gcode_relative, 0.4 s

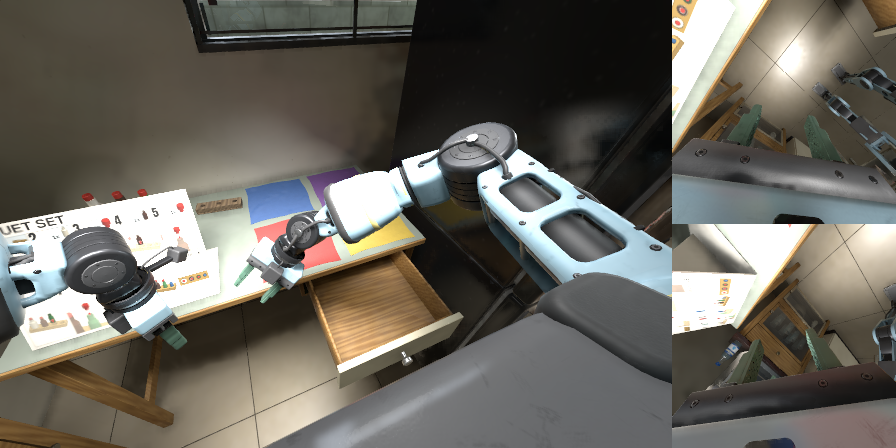R 498 26 929, 7 68 -73, -48 -62 -62, 60. L 447 184 953, -1 -1 -100, -88 -48 1, 61. Base. Head -22 42. Camera 129 -31 1418, 69 -28 -67, -37 -93 0

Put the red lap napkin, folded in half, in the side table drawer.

T1 G91 G1 X22.4 Y-0.9 Z11.2 A-12.6 B6.5 C-7.0 S60.3
